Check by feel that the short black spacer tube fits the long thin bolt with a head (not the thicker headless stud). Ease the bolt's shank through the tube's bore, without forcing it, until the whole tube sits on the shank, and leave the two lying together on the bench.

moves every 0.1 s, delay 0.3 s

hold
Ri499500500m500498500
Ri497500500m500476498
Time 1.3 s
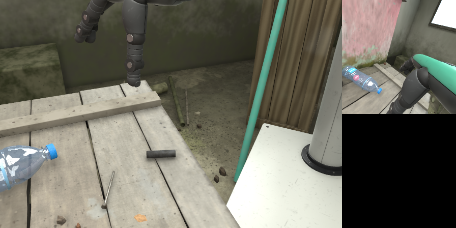C532 R475557386463593499432474569119t521486652i530630654m506630655

Ri494500500m501446482
Ri493500499m502434454
Rm502452449
Rm502479463
hold
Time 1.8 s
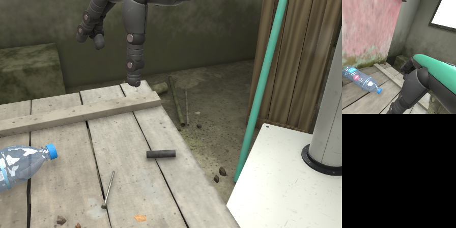C532 R475557386463593499432474569095t521486652i524628654m507575635

Rm500498492
Ri499499500m500500494
R500501500t500506501i499494500
R500502499500499500500t500511501i500489500
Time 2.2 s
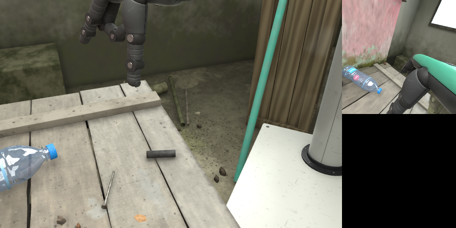C532 R475557386463593499432474569083t521486652i522625654m508554597

R500506498501495500500t500513501i500492499
R501512497501491500500t500513500
R501518496501488501500t500512500i500494499
R502521495501486504500t500511500i500495500
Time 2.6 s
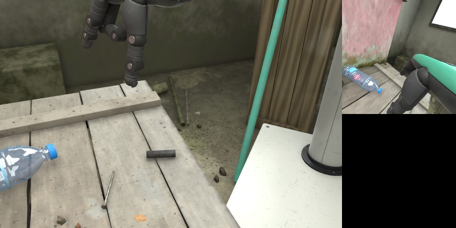C532 R475558385463593498430474567066t522497653i522613656m508554593

R502523494501485506500t500505500i500495500
R503525494502485507500t500499500i500499500
R502526493503485507500t500507500i500492500m500500499
R503527492503484505500t500502500i500497500m500500501
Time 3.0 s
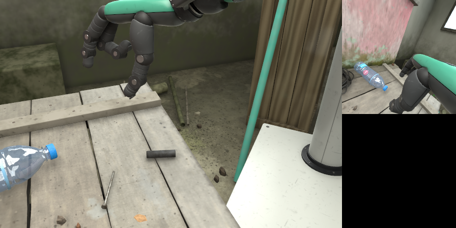C532 R475567383460591493420469551051t522510653i522607655m508554593

R503528493504485502500t500507500i500493500m500500499
R502528493505486499500t500499500i500502500m500500501
R500527492506487495500
R499525493506488491500
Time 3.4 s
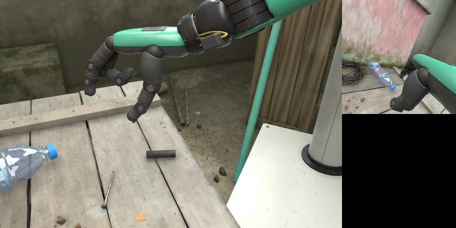C532 R476579380456589488413461529045t522513653i522602655m508554593

R499524494506489489500
R498522494506490487500
R498522494506491486500
R498523494506492486500
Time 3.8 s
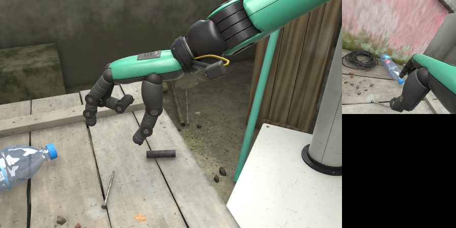C532 R477591377469594490405470509046t522512653i522604655m508554593

R499524494506493485500
R499526495505494485500
R498527496504495488500
R499526497503496492500
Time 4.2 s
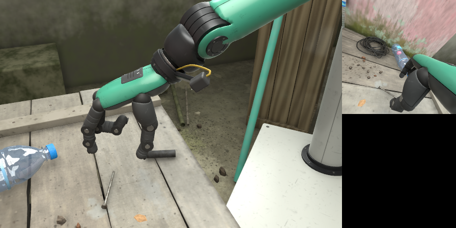C532 R477602375491600496401491496047t522512653i522604655m508554593

R500520499502498495500
R500512500
hold
R500501500
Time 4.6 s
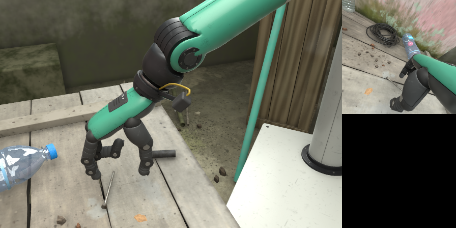C532 R477613374505600501401505490047t522512653i522604655m508554593

hold
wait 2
R501501500
R501503500499502500500
R501504501499504500500
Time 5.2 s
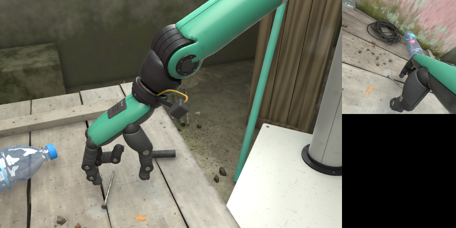C532 R477614374505600501401505490047t522512653i522604655m508554593

R501504501500504499500
R501504501500504499500
R501503501500504500500
R502504501500503500500
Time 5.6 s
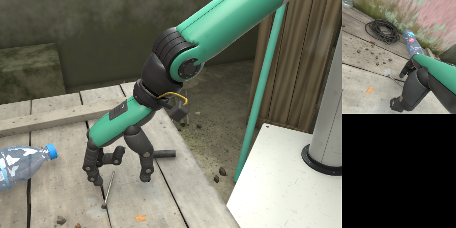C532 R477616374506600500400506494047t522512653i522604655m508554593

R501505500
R500505500
R500505500
R499504500
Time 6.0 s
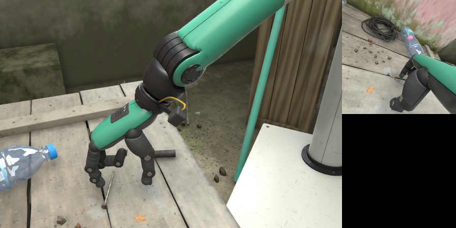C532 R478618374506600499400506498047t522512653i522604655m508554593

R499504500
R501505500
R501505500
R500500500
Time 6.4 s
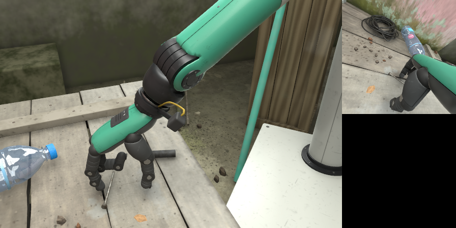C532 R478620374506600500400506498047t522512653i522604655m508554593

hold
hold
R500500500
hold
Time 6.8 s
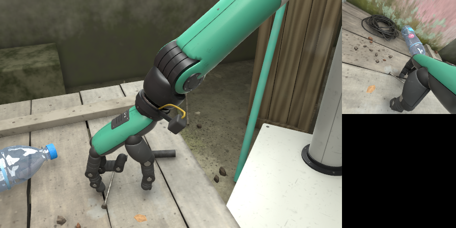C532 R478620374505600499400505498047t522512653i521604655m508554593

hold
R502499500
R505499500
R509499500
R512500500
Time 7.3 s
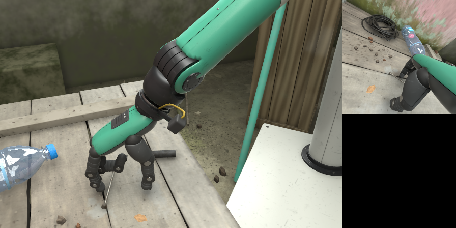C532 R478620374506600499400506498047t522512653i521604655m508554593

R515500499
R518500499
R519500499
R519500500
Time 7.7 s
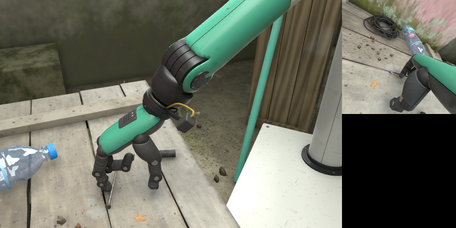C532 R483620374506600500400506498047t522512653i521604655m508554593

R519500500
R519500499
R516500499
R513500500
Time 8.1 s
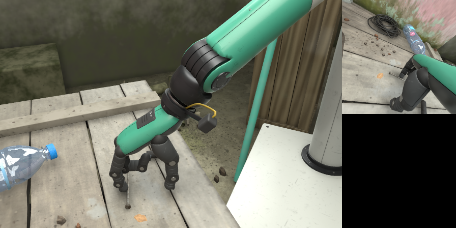C532 R490620374506600500400506499047t522512653i521604655m508554593

R509501500
R506500499
R503498500
R501496500
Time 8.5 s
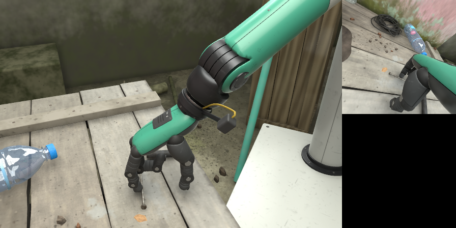C532 R497620373506600500400506498047t522512653i521604655m508554593

hold
hold
R500500500
hold
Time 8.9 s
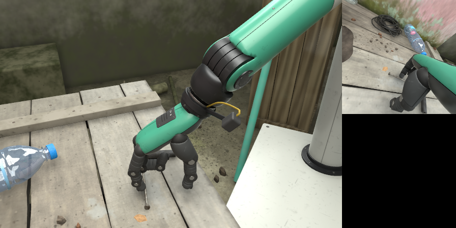C532 R498619373506600499400506498047t522512653i521604655m508554593

R500499500t500500499i500497496
R500497500t501505492i502492486
R500494501500501500500t502511483i503489481
R500489503500504501500t502510482i503491486
R500485505499507502500t501508488i502490494
R500487509498512502500t500509495i500497499
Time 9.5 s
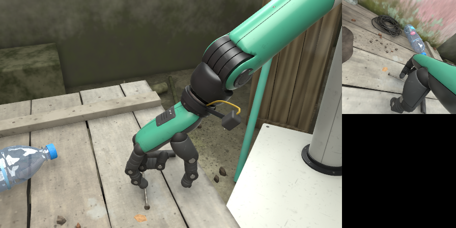C532 R498617373506600500400506499035t523519646i524594641m508554593

R500492512498516502500t500503498i500495499
R500496513498517503500i500497500
R499497513498517504500t500499500
R500498514498518503500t500503500i500499500
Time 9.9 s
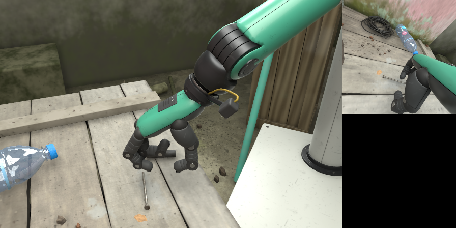C532 R498612377503600496401503516021t524529633i525587635m508554593

R501499513498518503500t500501500
R500500513498518503500t500502499i500497499m500500498
R500501513498518503500t500502500i500500499m500500499
R500500512498517503500i500499500
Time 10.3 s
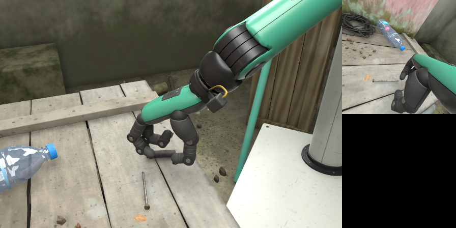C532 R498611383496600492409499542019t524530633i525584635m508554593

R501501512498517503500i500501501m500500501
R500502513498518503500t500501500
R500502513498518503500i500501500
R500502512497518503500
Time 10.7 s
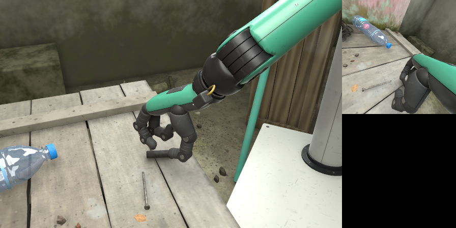C532 R497611388489599491424498565017t524532633i526583635m508554592

R500503512498518503500
R500504513498517502500
R500505513498517502500
R500507512498517503500
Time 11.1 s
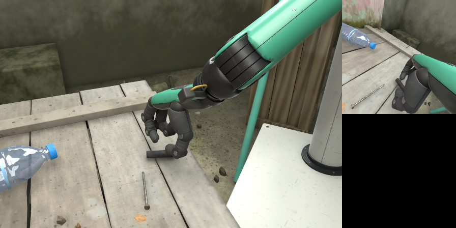C532 R497613394481598491445497583016t524532633i526584635m508554593

R500509511498517503500
R500510509498514502500
R500511507499510501500
R500509504500506500500
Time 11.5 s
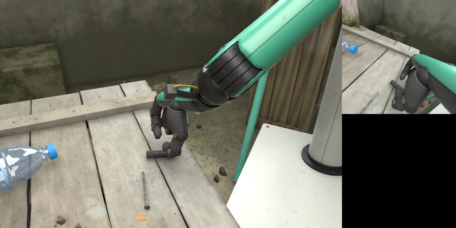C532 R497616399475596492468499595017t524532633i526584635m508554593

R500506501500502500500
hold
R500500500
hold
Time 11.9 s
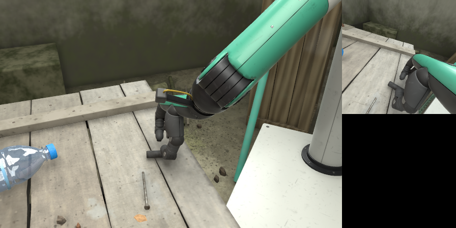C532 R497620402473596494478500598017t524532633i526584635m508554593

hold
R500501500
R500503500
R500504500
R500504500
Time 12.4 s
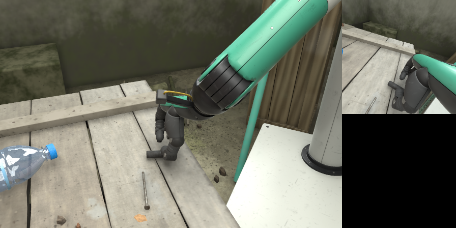C532 R497620402473596494478500598017t524532633i526584635m508554593

R500504500
R500504500
R500504499
R500504499
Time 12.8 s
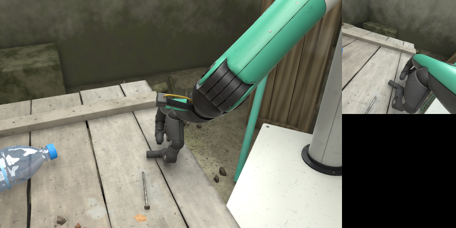C532 R497622402473596494478500598017t524532633i526584635m508554593

R500504500
R500505501
R500505500
R500504499
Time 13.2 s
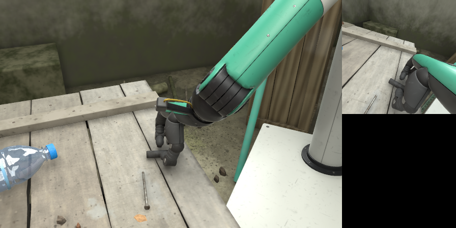C532 R497624401473596494478500597017t524532633i526584635m508554593

R500504500
R500505501
R500505500
R501500500
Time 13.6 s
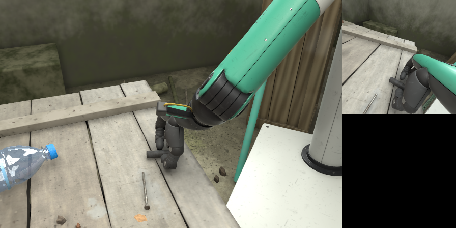C532 R497626401473596494478500597017t524532633i526584635m508554593

hold
Rt500499501
R500500500
hold
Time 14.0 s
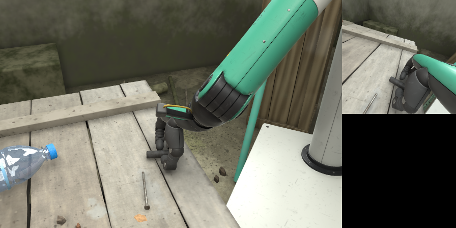C532 R497626402473596494478500598016t524533633i526584635m508554593

Rt500499501
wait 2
R500500500t500502501i500498501
Rt500504500i500495500
hold
Rt500503500i501495500
Ri501495500
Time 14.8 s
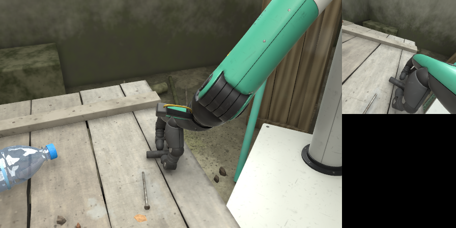C532 R497626401473596494478500598015t524533633i526583635m508554593

Rt500502500i501495500
Rt500502500i501495500
Rt500503500i500495500
Rt499500500i500498500
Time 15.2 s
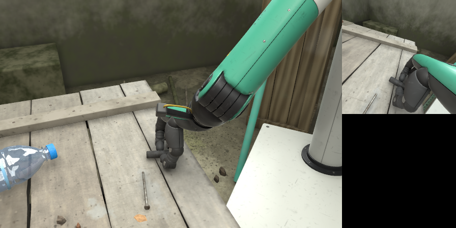C532 R497626401473596494478500598007t524537633i527576635m508554593

Rt500501499i500498498m500500499
Rt500504498i501496497m500499496
Rt501507497i501493496
R500499500m500500496
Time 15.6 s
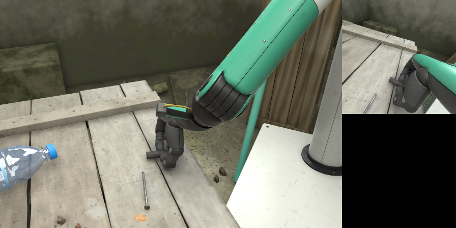C532 R497626402473596494478500598005t524538633i527573635m508554593

Rt501505499i501495499m500500496
R500499500t500503500i500498500m500500496
R500497500m500500496
R500495500m500500496
